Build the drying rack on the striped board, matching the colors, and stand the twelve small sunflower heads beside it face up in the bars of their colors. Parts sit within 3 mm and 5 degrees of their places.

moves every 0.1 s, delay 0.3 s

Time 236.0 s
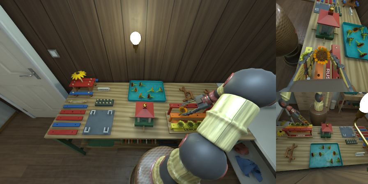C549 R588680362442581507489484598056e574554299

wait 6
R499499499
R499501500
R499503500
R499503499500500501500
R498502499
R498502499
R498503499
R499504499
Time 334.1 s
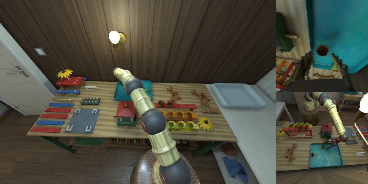C549 R483712436548587492493513599069e493610353

hold
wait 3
R503498499
hold
R503499499
hold
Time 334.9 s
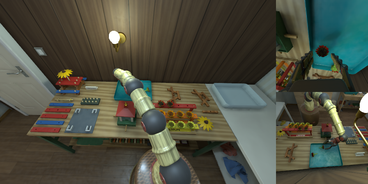C549 R483713436548587493492513599069e493610354

hold
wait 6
R501499499501501499497
R501501499503502498500
R501503499504502498500
R501504499505502497500
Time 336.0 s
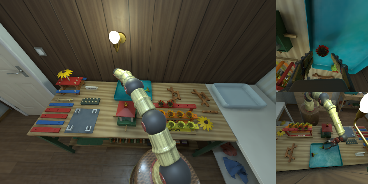C549 R484713437548587493492513599069e493610354

R501504498505503496500
R502506498505503496500
R503507499504503497500
R505509499504502497500
R509513499503502497500
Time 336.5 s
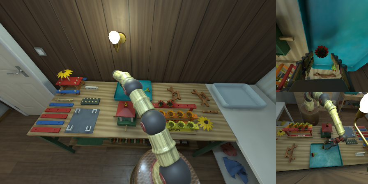C549 R483716436553585497497505600066e491612353

R512516498
R512513499
R509508499501500500500
R505504499
hold
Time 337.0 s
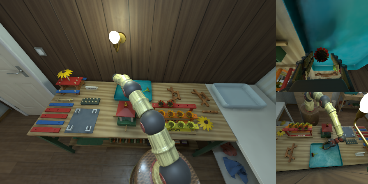C549 R487723436557582499501501600066e491616354

R502499499
R502499499500500500486
hold
hold
hold
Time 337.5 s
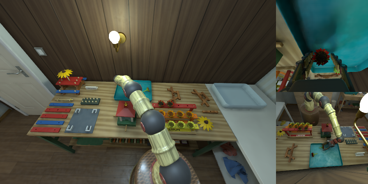C549 R489725436557582500501500600066e491616354

hold
hold
hold
hold
R502498499500500500495
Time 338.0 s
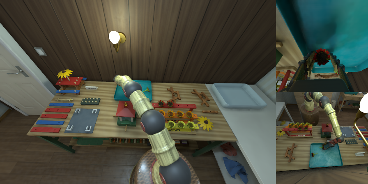C549 R489725436557582500501500600056e491616354

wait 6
R497490499
R494480498500500501500
R499466497500500505500
R511458495500500509500
R529460493500500513500
R543469490500501515500
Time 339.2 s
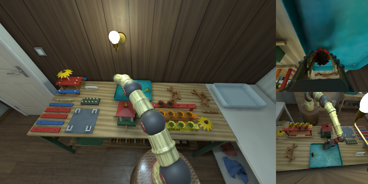C549 R488718436555583500500500600056e492610352

R549476489499501516500
R548477488499500516500
R547477486499500516500
R547477483500501515500
R547477481500501515500
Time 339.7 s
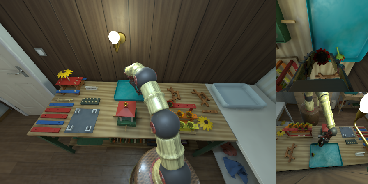C549 R507703431531595500501500600056e512582344

R547477480500500515500
R546477479500500515500
R545478476499500514500
R543479474499500514500
R542479473500500514500
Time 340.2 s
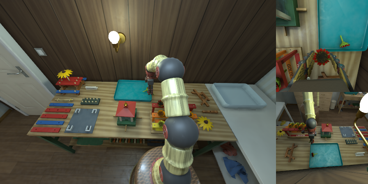C549 R534690421499600500502500600056e535565332

R541479471500500513500
R541479470500500513500
R540480468499500513500
R539481467499500513500
R538481466499500512500
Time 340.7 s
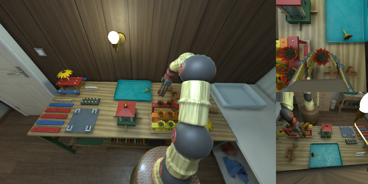C549 R555680408476597501502499600056e551556320

R537481465500500512500
R535482465500499512500
R533483466499499511500
R528488472499500509500
R522493478499500507500
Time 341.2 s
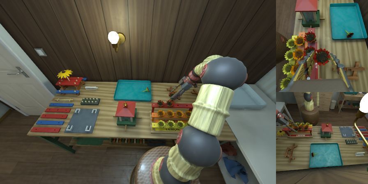C549 R575671391453588502502499600056e565554311

R514498485500499505500
R508502491
R503504495499500501500
R501502497
R500500498
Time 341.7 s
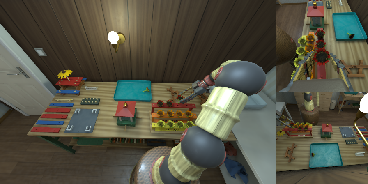C549 R586668381443582501502500600056e572555308

hold
hold
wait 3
R497498499
hold
hold
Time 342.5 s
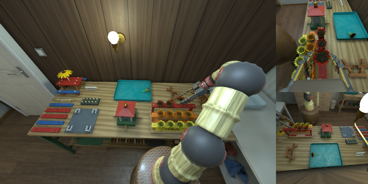C549 R586669381443582501502501600056e573556309

hold
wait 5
R499499498
R499500498501500500500
R499501498502500501500
R498502498
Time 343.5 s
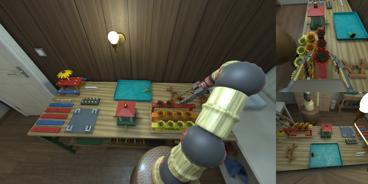C549 R586669381443582501502501600056e573555309

R498502498501500501500
R499502498502500502500
R499502498
R499503498501500501500
R499503499
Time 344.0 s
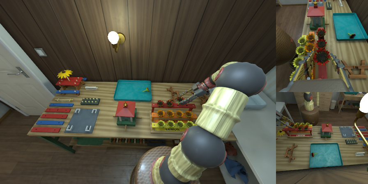C549 R585671381441581503502498600056e574556309

R499504499
R499498498
R499498498
hold
hold
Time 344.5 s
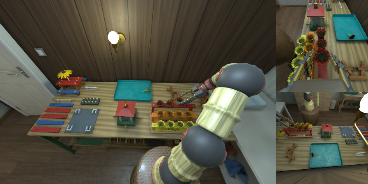C549 R585673381440580503502497600056e575557309

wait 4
R500498499
hold
hold
R499497498
R499496498
hold
R500497499
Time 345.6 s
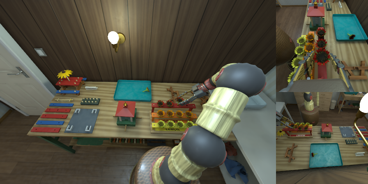C549 R585673381440580503502497600056e574557309

R500497499
hold
hold
hold
R499498499500500499500
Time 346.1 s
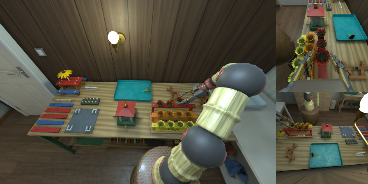C549 R585672380440580503502497600056e574556309

R499499499500500498500
R500499499501500498500
R500499499501500498500
R500500498
R499502498
R499504499
